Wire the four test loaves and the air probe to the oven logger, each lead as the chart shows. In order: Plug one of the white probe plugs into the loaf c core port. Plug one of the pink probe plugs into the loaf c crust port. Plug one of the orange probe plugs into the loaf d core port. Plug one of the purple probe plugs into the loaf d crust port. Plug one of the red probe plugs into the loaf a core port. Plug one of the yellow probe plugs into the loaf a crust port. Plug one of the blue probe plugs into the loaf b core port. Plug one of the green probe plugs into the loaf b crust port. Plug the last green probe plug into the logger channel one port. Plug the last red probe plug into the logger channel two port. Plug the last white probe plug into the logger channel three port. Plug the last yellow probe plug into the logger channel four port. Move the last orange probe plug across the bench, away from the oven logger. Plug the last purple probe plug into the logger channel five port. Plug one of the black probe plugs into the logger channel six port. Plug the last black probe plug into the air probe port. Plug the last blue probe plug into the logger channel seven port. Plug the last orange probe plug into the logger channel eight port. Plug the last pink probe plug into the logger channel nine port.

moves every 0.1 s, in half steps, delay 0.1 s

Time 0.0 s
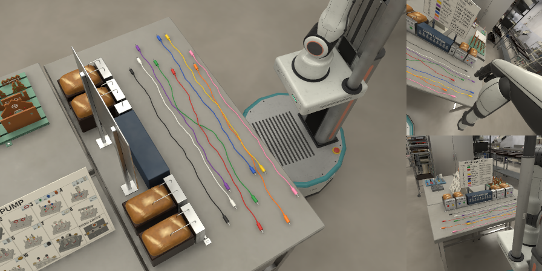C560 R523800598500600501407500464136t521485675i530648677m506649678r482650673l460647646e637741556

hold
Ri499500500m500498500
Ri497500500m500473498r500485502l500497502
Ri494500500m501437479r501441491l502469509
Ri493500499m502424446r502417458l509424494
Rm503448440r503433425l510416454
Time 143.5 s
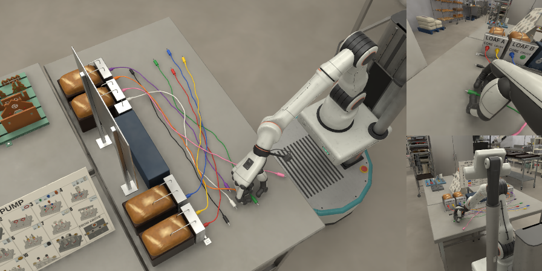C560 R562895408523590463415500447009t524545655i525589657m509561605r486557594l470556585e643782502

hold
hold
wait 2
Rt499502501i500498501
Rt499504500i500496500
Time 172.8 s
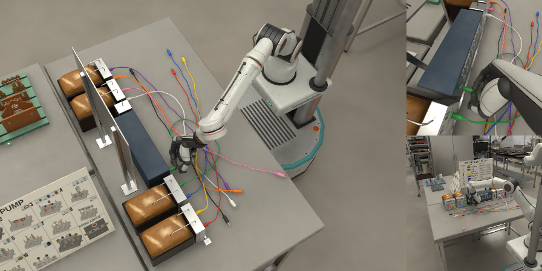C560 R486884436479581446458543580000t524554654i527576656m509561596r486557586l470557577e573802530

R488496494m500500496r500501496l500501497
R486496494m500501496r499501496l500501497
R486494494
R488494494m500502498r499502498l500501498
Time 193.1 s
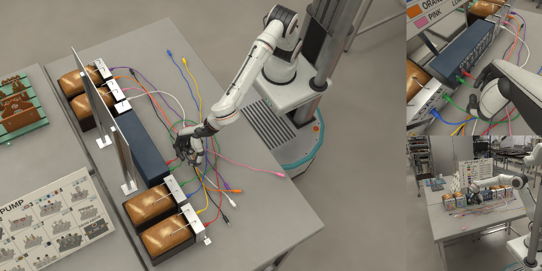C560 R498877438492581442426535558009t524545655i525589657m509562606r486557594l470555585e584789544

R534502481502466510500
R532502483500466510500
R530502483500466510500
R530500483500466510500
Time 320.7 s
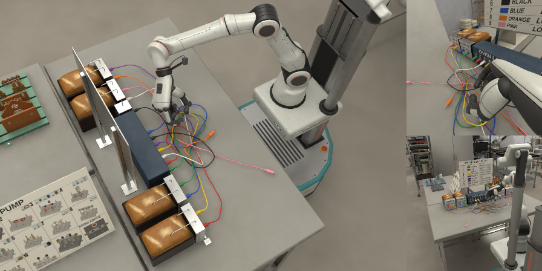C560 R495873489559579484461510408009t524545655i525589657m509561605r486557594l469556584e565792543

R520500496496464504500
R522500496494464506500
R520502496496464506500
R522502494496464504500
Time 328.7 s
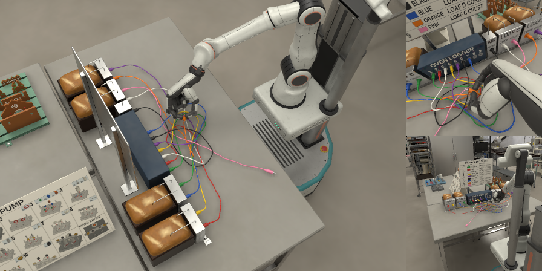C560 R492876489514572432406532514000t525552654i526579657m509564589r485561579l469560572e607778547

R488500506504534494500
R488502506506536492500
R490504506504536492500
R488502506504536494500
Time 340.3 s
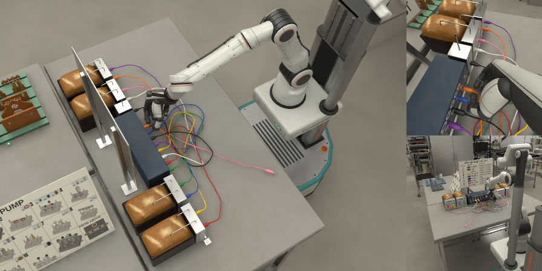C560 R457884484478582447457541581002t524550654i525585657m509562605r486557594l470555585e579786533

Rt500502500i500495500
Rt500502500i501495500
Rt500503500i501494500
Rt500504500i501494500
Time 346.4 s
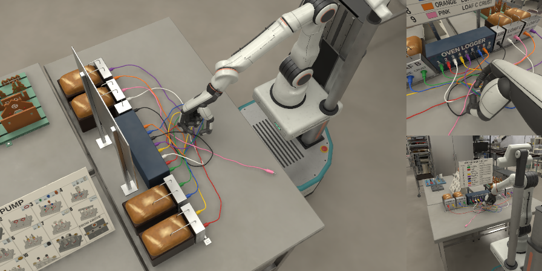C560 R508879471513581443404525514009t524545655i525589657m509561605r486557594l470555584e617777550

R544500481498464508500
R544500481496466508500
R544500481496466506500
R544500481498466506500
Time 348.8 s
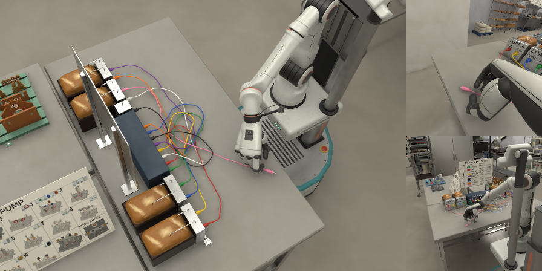C560 R574888446540590484463500407009t524545655i525589657m509561605r486557594l470555584e617777552

hold
hold
R512506488
R521512474
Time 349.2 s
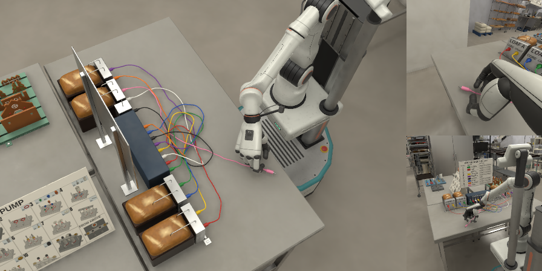C560 R575889445540590484463500407009t524545655i525589657m509561605r486557594l470555584e616777551

R525520469
R522526476498500500500
R512532486
R504532496
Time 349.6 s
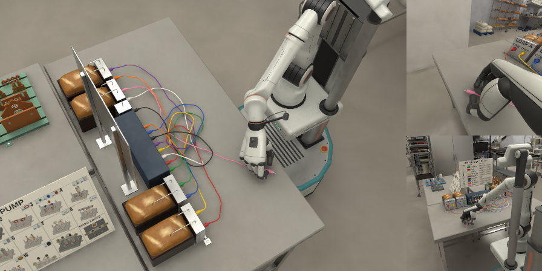C560 R579893439540590485463500407009t524545655i525589657m509561605r486557594l470555584e612777547

R502518500
hold
hold
Rt499502500i500498500
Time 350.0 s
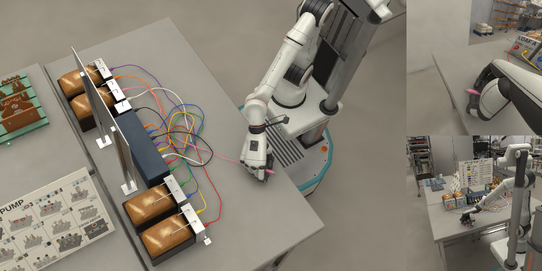C560 R579896439540590484463500407009t525545654i525588656m509561605r486557594l470555584e612777546

Rt500504500i501496500
hold
Ri500496501
Rt499502501i500496501
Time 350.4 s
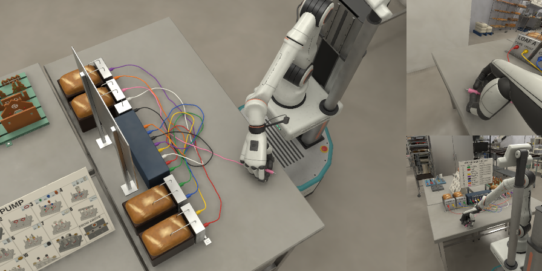C560 R579896439540590484463500407003t525548654i526583656m509561605r486557594l470555584e612777546

Rt499502501i500496501
Rt499503501i500496501
Rt499504500i499500500
Rt500504498i501496498m500500499r500501499l500500499
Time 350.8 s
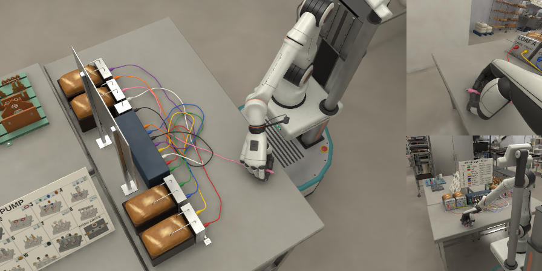C560 R579896439540590484463500407000t525550654i526581657m509561605r486557594l470555584e612777546

Rt500509495i502490494m500500496r500500496l501501496
R500504502t501513493i503485492m500499495r500500496
R500494502t501513494m500500495r500500496l501501496
R500480502t501514495m500500495r500500496l501501496
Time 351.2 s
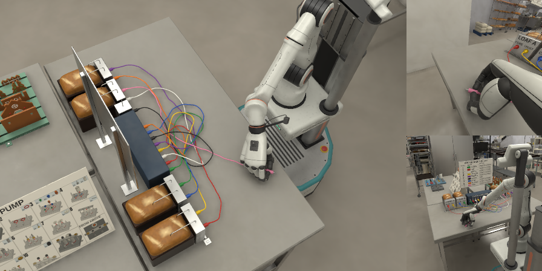C560 R579895439540590484463500407000t525551653i526578655m509561599r486557589l470556580e612777546

R498460502t501512495i502489495m500500495r500501496
R492446506500502500500t500507497i501493497m500500496r500501496l500501497
R472442519500512498500t501508496m500500496r500501496l500501497
R453444531498522496500t501510495i502491495m500500496r500501496l500501497
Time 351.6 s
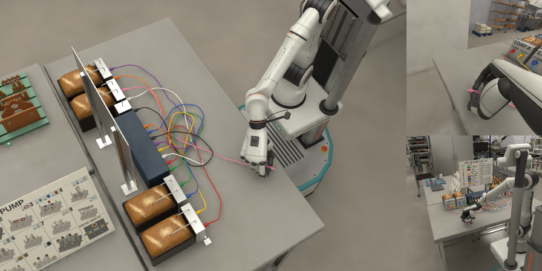C560 R577886440539590482459500409000t525551654i526578656m509561594r486558584l470558576e617778553

R435462541498530496500t501511495i502489495m500501496r499501496l500501497
R427484545500534496500t501513494i502488494r499501497
R427496545500534496500t502514493i502487493m500502498r499502498l500501498
R431500543500534496500t502516493i503486493
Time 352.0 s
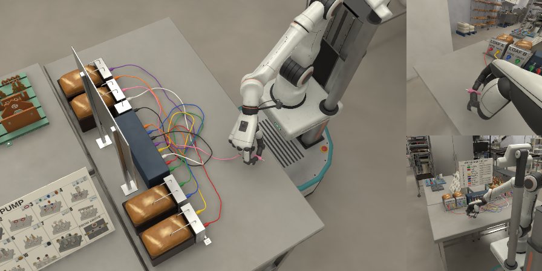C560 R562880449537588471438500422000t525552654i526578656m509563590r486559580l469559573e623778557

R437500541500536496500r500502499
R441502539500536498500
R443502537500534498500
R445500535500534498500
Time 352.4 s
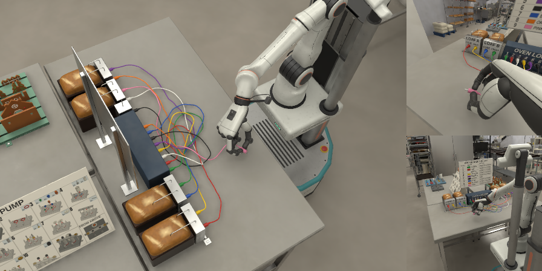C560 R547880458530586459418502443000t525552655i528578657m509564589r486561579l469560572e627779558

R447502535500536498500
R449502535500536496500
R449502535500536496500
R449502533502536498500
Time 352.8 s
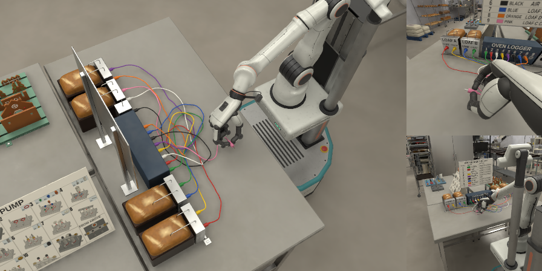C560 R537880464522585452407504464000t525552655i528578657m509564589r486561579l469560572e630779558

R449502533502536498500
R449500533500536498500
R451500531500536498500
R455502529500536498500
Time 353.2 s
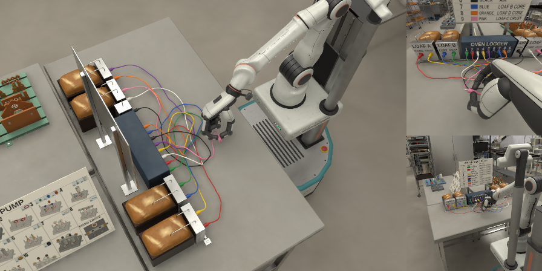C560 R524880471510584446400507493000t525552655i528578657m509564589r486561579l469560572e630779558

R457502529500534498500
R457502529500530498500
R457502527502530496500
R459502527502530496500
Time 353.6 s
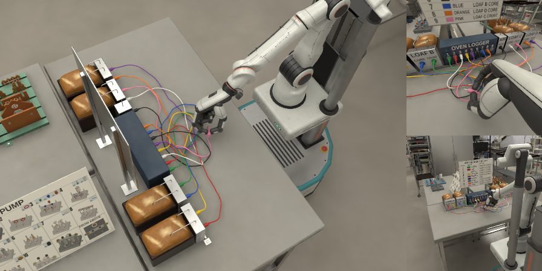C560 R515880476500583445402510516000t525552655i528578657m509564589r486561579l469560572e628779557

R457502529500530498500
R453500531500534498500
R449500533500536498500t503515492
R447500533500536498500
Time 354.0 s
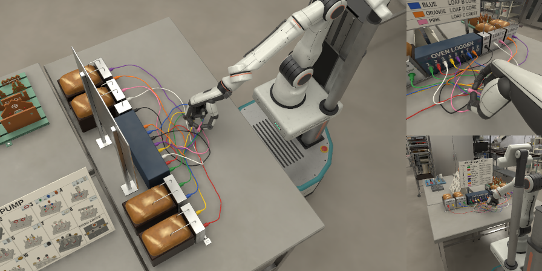C560 R505880482490583445408513536000t525552655i528578657m509564589r486561579l469560572e624778554

R447500533500536496500
R445498535500536496500
R441500537500538496500
R439500537500538496500
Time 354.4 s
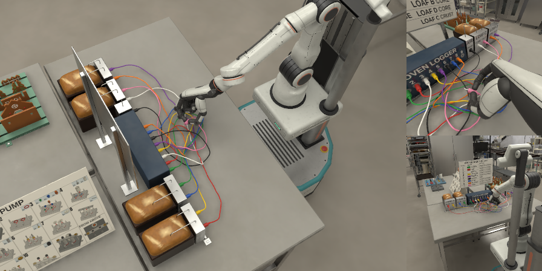C560 R493880489478582448421517559000t526552655i528578657m509564589r486561579l469560572e616777550

R435500535500536498500
R429500537502536498500
R425504536500536496500
R427506525500530498500
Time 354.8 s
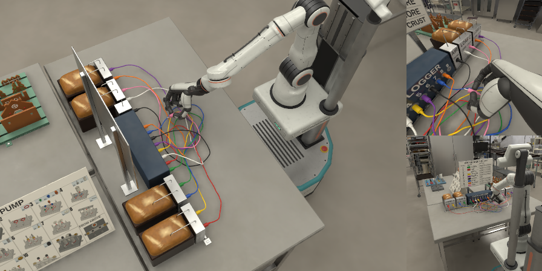C560 R476880497468583454440520578000t526552655i528578657m509564589r486561579l469560572e604778544

R434510515500522498500
R448512501500516500500
R464512491
R484506490502502502500
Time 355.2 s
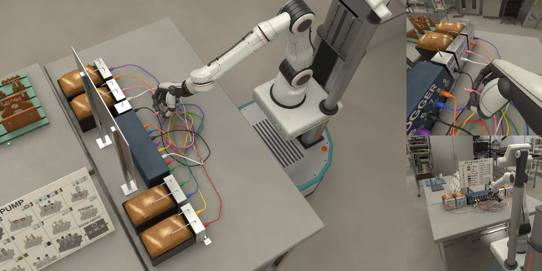C560 R465883498464583458450521584000t526552655i528578657m509564589r486561579l469560572e593780538

R496502498t503513493i501488493
Rt503509495i500492496m500501499
Rt502507496i499494497
hold
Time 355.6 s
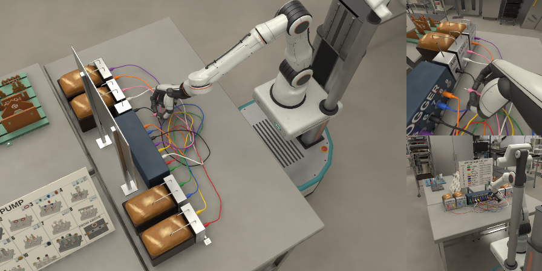C560 R464883498464583459450520584000t527552654i526578657m509564588r486561579l469560572e592781538

hold
hold
R482496492506498490500
R462496483512496480500
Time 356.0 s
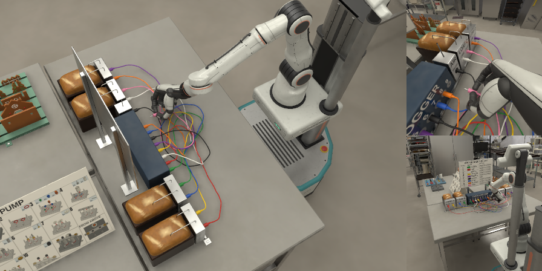C560 R463883497466585460450520584000t527552654i526578657m509565588r486561579l469560572e590781537

R456498477512496480500t501509496i501493497
R462498479510496484500t502511495i502492496
R472496483506496492500t502512494i502490495
R480498488t502514493i502489494
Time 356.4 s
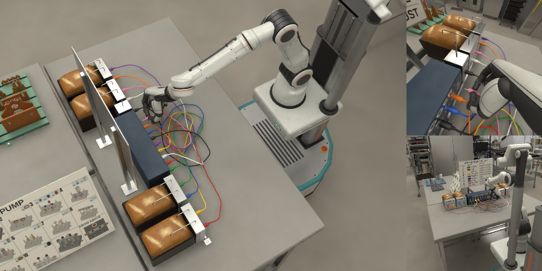C560 R454883493478592466450519584000t527552654i526578657m509565588r486561579l469560572e578787531

R486498492t502515492i502487493
R488498494t502511495i502491496
R492498496t501507497i501494498
R494498496
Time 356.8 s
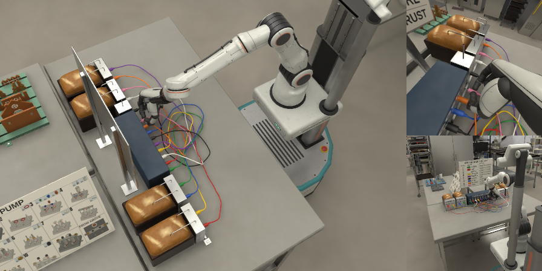C560 R452883491478591466450519584000t527552655i526578657m509565588r486561579l469560572e575788530

R494498496i501494497
R492498496
R492498496t501508496
R494498496t502510495i501492496
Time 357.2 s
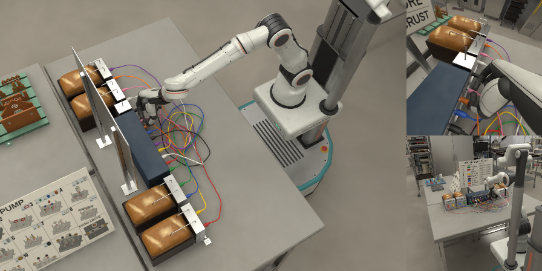C560 R450883490478591466450520584000t526552655i526578657m509565588r486561579l469560572e574789529

R496500496t502511494i501491495
Rt502513493i502489494
Rt503514493i503488493
Rt503516492i503486492
R498498500500500498500t502512494i502490494
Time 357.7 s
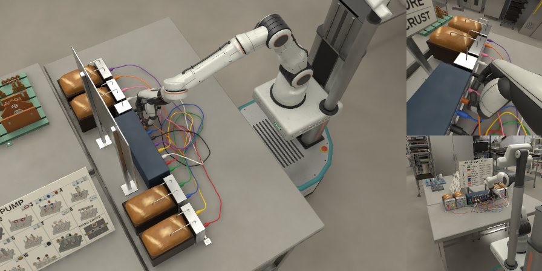C560 R450883490478591466450519584000t526552654i527578657m509565588r486561579l469560572e574789529

R500498500t500504498i500496498
R502498502500500500500t499499500i499500500
R510500506498504504500t500498500i499501500
R516504508496506508500t500498500i500502500
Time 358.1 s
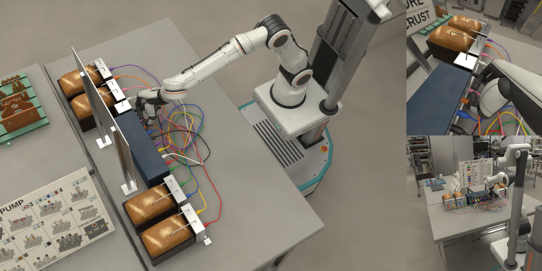C560 R450883490478591466451520585000t526551655i526579657m509565588r486561579l469560572e574789529

R520506508494508510500t500497500i500503500
R518508508496508510500t499494501i499508500m500499503r500499502l500499502
R512504506498506506500t499494501i499508500m500498509r500496505
Rt498494501i499505500m500497510r500498508l501497507
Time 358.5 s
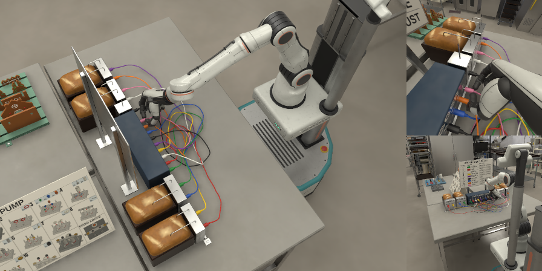C560 R453884492469588464454519587006t526547654i525585657m509564590r486560581l469559573e579786531

Rt498495500i500501500m499499510r500499506l501498504
Rm499500507r500500503l501498507
R502500500m500500503r500500503l501499506
Rm500500503
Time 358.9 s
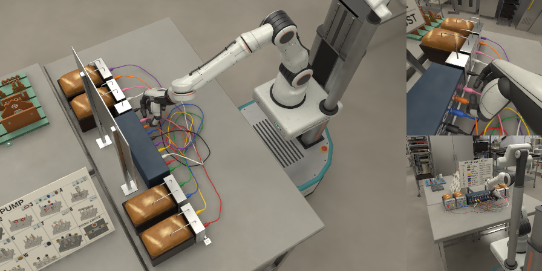C560 R453884492469588464454520587010t524544654i525588657m509562603r486558588l469556580e579786531

Rt499502502i500497500m500500503r500500505l501500503
Rt500505501i500495500
Rt500505501i500495500l500500501
Rt500504500i500495500
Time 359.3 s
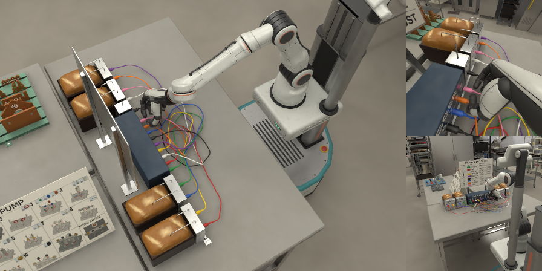C560 R453885492469588464454520587003t524548654i525584657m509561605r486557593l470555585e579786531

Rt500503500i501495500
Rt500503500i501494500
Rt500503500i500494499
Rt500504500i500494499
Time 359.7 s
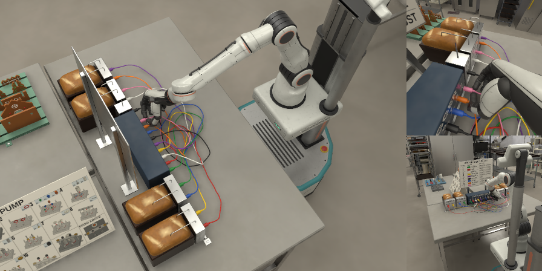C560 R453885492469588464454520587000t524551655i526578657m509561605r486557593l470555585e579786531

Rt501502499i501497498
Rt502508496i502491495m500501497r500500497l501501497
Rt502513493i503486492m500499495r500500496l501501496
Rt502515493i503485492m500500495r500500496
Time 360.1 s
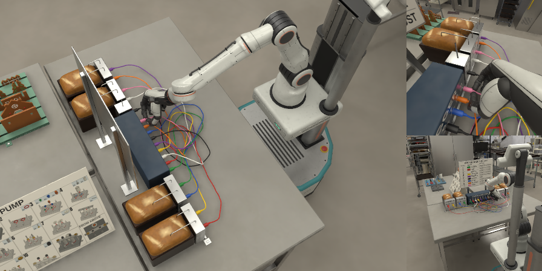C560 R453885492469588464455519587000t525553654i527576656m509562602r486558590l470556582e579786531

Rm500500495r500500496l501501496
R496496496m500500495r500500496
R492492490m500500496r500501496l501501497
R490490488m500500496r500501496l500501497
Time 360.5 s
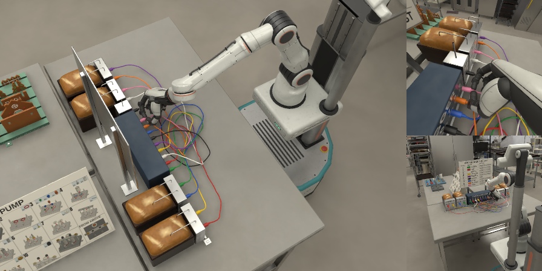C560 R453885493469588464456520587000t526554654i532575656m509561597r486558586l470557578e578787531

R486490486m500500496r499501496l500500497
R484490484m500500496r499501496l500501497
R482490480
R480490478m500502498r500502498l500501498
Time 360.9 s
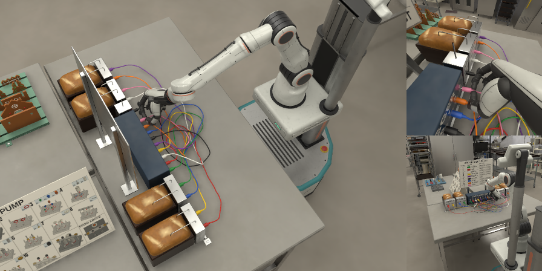C560 R453885493469588465457520588000t526554654i532575656m509562591r486559581l469558574e578787530

R478488478
R482488480
R488488484m500501499r499501499l500500499
R492488486
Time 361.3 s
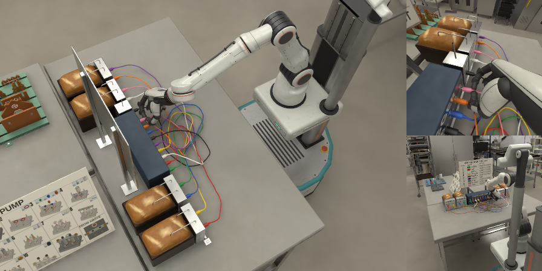C560 R453885493469588464457520588000t526554653i532575656m509563590r486560580l469559573e578787531

R494490488
hold
hold
hold
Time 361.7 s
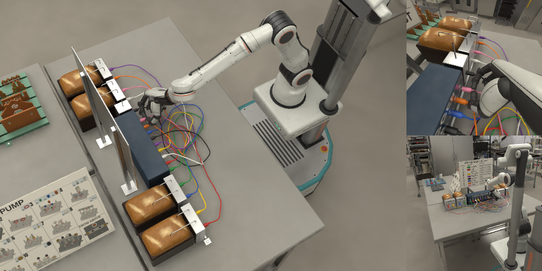C560 R453885493469588464456520588000t526554654i532575656m509564589r485561579l468559572e578787531

R496492488t500511495i497487493m500500501r500500501l500500501
R498492490t499503498i496495496m500498507r501497504l502497503
R500494494t499493501i495509500m500497511r500497509l501498506
Rt500491501i497513500m500500509r500498507l501498507
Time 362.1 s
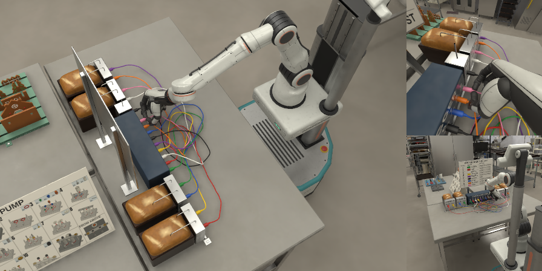C560 R453884492469588464455520587000t524551654i526580656m509561598r486557586l469557577e579786531

Rt500490502i497513501m500502506r500499504
Ri499506500m500500503r500500503
Ri500501500m500500503r500500503l501500502
Rr500500503l501500502
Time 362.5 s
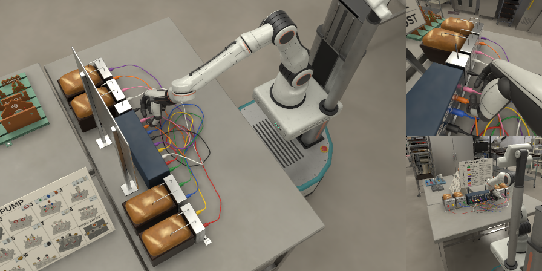C560 R453884492469588464454520587009t524545654i525589656m509562603r486557590l469556581e579786531

Rt500504501i500498501m500500503r500500504l501499504
Rt500506500i500496500
Rt500505500i500495500
Rt500503500i501495500
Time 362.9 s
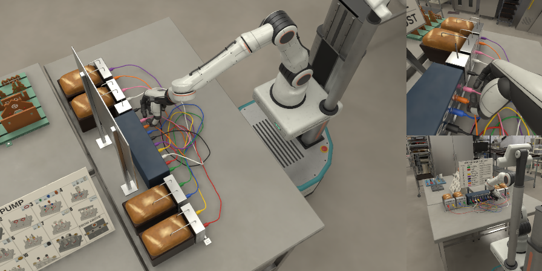C560 R453884492469588464454520587002t524550655i525585657m509562605r486557594l470555585e579786531

Rt500502500i501495500
Rt500502500i501495500
Rt500503500i500495500
Rt500504500i500495500
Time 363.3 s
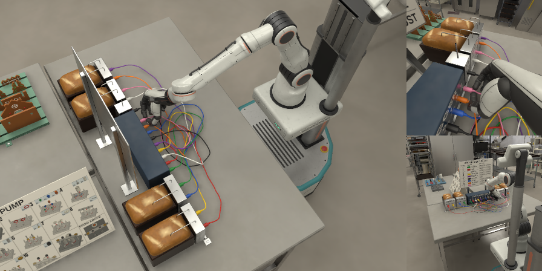C560 R453884492469588464454519587000t524552655i526579657m509562605r486557594l470555585e579786531

Rt500504500i500495500
Rt501502498i501497498r500500499l500501499
Rt501508496i502491495m500500496r500500496l500501497
Rt502513493i503487492m500499495l501500496
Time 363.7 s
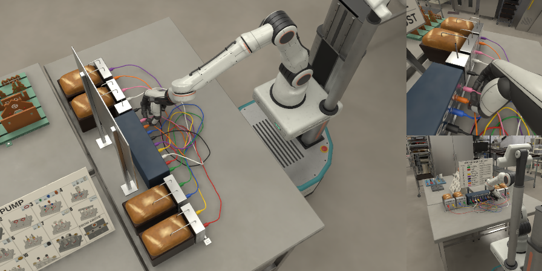C560 R453885492469588464455519587000t524554654i527577657m509562603r486557591l470556583e579786531

Rt502514493i503486492r500500496l501501496
R498496500t502514493i502486492m500500495r500500496l501501496
R494496496t502514493i501485492m500500495r500500496l501501496
R492496494t501514493m500500496r500501496
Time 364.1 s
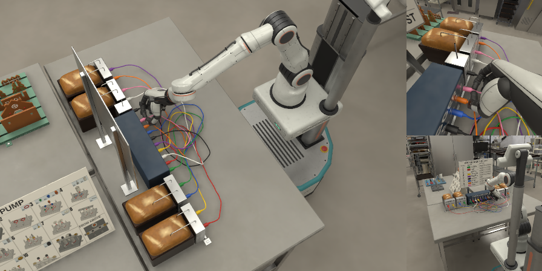C560 R453885492469588464455520587000t525555654i529577656m509562597r486557587l470557578e578787531

R492494494m500500496r500501496l500501497
R486490486i496486492m500500496r500501496l500501497
R484490482m500500496r500501496l500501497
R484492482m500501496l500501497
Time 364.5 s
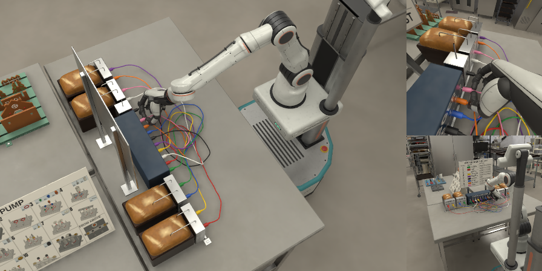C560 R452884492469588464456520587000t523555654i526576656m509562592r486558582l470558574e578787530

R486498484r499502498
R486494486
R484492490m500501499r499502499l500501500
R486496494
